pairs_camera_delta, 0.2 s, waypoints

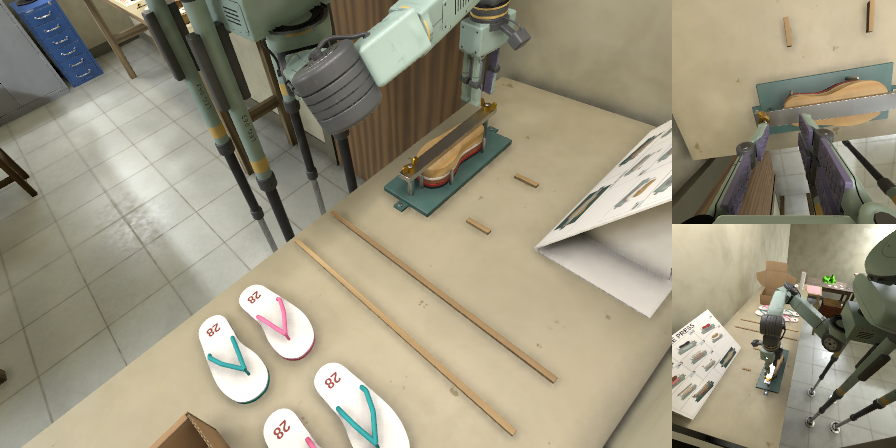R 295 -274 805, 18 63 75, -83 51 -22, 37. Base. Camera 632, -17 -63 -76

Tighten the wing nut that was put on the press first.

position x=-30 y=+19 z=-18 rotation rx=-2.7 ry=-10.8 rz=-12.1 | base forward=+0 left=+0 turn_left=+0.0
